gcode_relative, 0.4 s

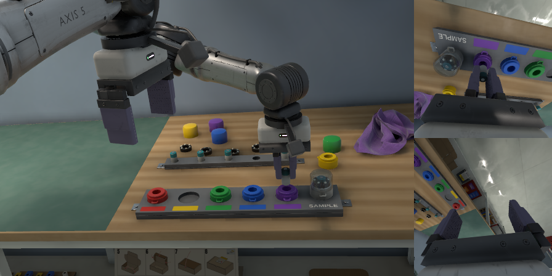R 446 50 292, 0 0 -100, 0 -100 0, 94. L 562 327 78, 0 0 -100, -96 -27 0, 16. Base. Camera 772 -411 500, -41 82 -41, 91 40 -11

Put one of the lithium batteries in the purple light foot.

T2 G91 G1 X0.6 Y0.3 Z-14.2 A0.0 B0.0 C0.0 S12.1
